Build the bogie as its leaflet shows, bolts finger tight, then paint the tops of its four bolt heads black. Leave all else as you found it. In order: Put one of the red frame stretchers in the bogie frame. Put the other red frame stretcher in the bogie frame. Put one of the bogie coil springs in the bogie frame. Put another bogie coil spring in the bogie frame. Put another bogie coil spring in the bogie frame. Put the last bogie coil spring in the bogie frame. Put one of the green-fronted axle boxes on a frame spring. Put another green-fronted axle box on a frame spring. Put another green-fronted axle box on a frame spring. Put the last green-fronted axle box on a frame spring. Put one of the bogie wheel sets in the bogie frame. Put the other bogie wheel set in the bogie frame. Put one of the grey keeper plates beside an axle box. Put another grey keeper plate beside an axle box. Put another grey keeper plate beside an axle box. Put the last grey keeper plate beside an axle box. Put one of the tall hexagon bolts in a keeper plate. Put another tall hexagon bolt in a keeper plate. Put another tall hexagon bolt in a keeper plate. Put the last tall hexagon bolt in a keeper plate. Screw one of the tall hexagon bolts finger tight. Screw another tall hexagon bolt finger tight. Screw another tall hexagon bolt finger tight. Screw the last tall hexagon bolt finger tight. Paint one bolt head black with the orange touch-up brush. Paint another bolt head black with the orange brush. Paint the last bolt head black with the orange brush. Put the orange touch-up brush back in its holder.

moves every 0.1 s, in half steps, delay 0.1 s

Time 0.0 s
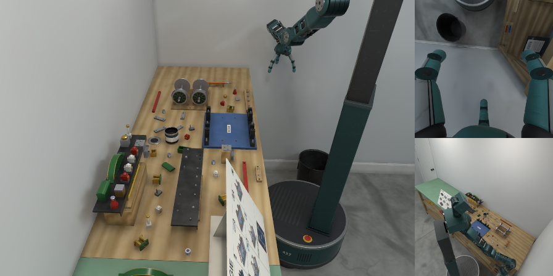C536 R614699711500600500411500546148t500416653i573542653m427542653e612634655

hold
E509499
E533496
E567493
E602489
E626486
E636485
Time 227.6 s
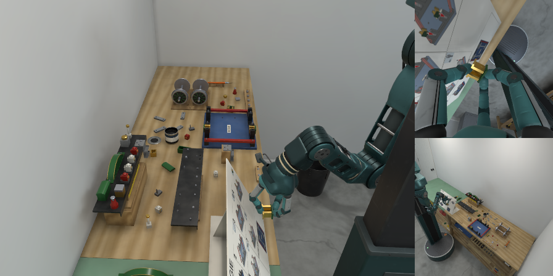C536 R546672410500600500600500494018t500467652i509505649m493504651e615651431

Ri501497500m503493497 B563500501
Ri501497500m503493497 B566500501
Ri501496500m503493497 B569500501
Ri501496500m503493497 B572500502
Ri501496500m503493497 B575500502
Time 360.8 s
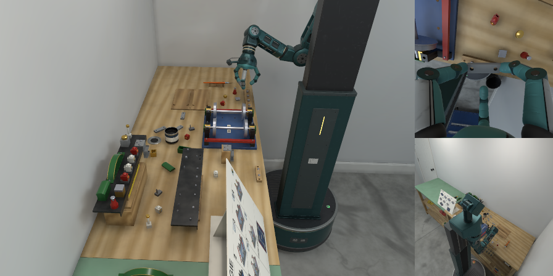C536 R552683624499600500537500593058t500459649i535520648m473516646e617650632

R559478571500580500500
R556478568500576498500
R545482555502562498500
R531488537502544500500
R514496518502522500500
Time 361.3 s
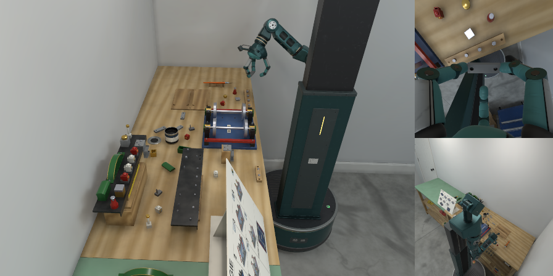C536 R565677640500600500585500553058t500459649i535520648m473516646e634652631

R505498507
hold
hold
R498500500500500500500
B493500500
B481500500
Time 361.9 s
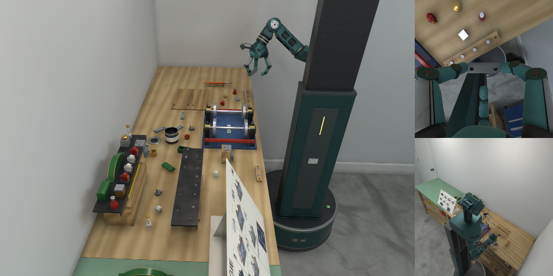C536 R567677642500600500588500548058t500459649i535520648m473516646e636652631

B467500500
B455500500
R501498488 B445500501
B437500501
B434500501
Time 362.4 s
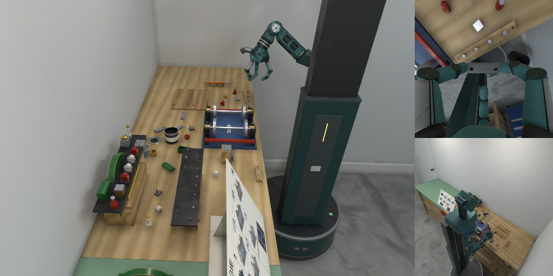C536 R565677621500600500588500547058t500459649i535520648m473516646e635652607

B433500500
B436500500
B442500500
B451500500
B461500500
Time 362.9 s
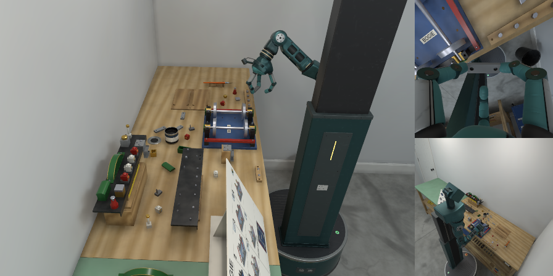C536 R564677591500600500588500547058t500459649i535520648m473516646e633652580

B474500500
B488500501
B498500507
B503500519
R500500504 B503500535
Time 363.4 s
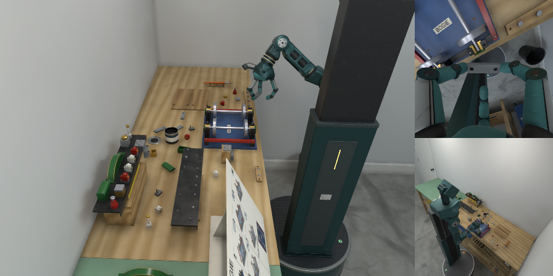C536 R563677579500600501588500548058t500459649i535520648m473516646e633652569

B504500549
Ri494495498 B504500561
R498500494 B505500570
B505500576
B505500578
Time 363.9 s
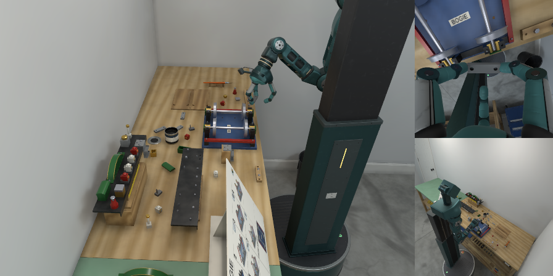C536 R558677566500600500576500565058t500459649i535520648m473516646e628652570

B505500576
B505500571
B505500563
B504500552
B503500538
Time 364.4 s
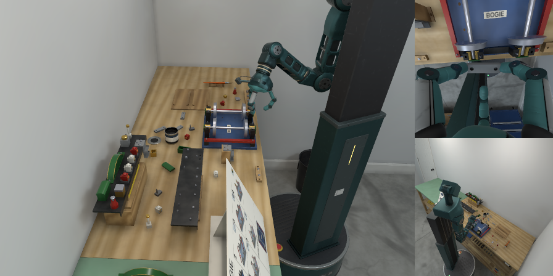C536 R556677549500600500558500582058t500459649i535520648m473516646e622652570

R501498503 B501500522
hold
R501500503
hold
R500500500
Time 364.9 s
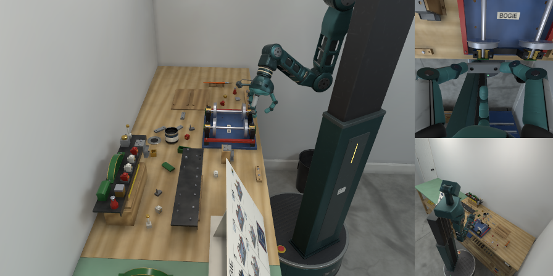C536 R556677545499600500553500585058t500459649i535520648m473516646e622652570

hold
hold
R500528500
R501556498
R501572498
